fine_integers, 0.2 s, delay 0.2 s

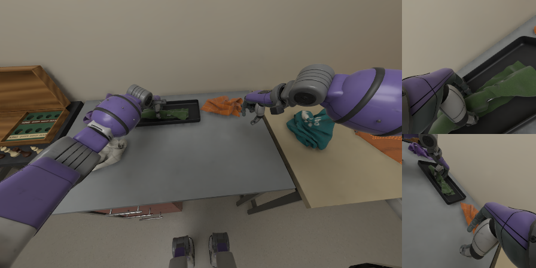R 469 -215 962, 0 0 -100, 91 42 0, 19, tips 15 23 124, 15 71 125, 6 44 75, -10 40 66. L 664 170 820, 0 0 -100, -100 0 0, 35, tips 15 -20 124, 21 -70 126, 4 -70 125, -12 -70 122. Base. Head -5 55. Camera 142 -6 1342, 57 -5 -82, -9 -100 0
46911,-21542,96219,-16850,-26506,20,1905,1494,2319,12445,1543,7065,12527,641,4384,7456,-999,4021,6620,66444,16955,82022,22183,-22181,28,3498,1496,-1980,12449,2123,-6963,12563,399,-6993,12530,-1214,-7008,12190,0,0,0,-859,9582

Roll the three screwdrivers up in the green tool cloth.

46913,-21540,96216,-16849,-26506,21,1919,1506,2297,12447,1535,7076,12525,633,4396,7455,-951,4018,6558,66444,16951,81979,22184,-22179,27,1933,1502,-2747,12466,2117,-5972,12576,399,-6188,12535,-1218,-6064,12156,0,-3,0,-863,9581
